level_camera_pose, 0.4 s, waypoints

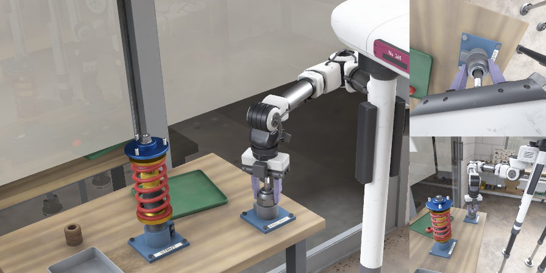R 93 922 1500, 1 100 1, 89 0 -46, 45. Base. Camera 991, -3 44 90, 100 7 0
R523730625501600501589500454045 B500500500

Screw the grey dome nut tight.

R523730625499600500519500402034
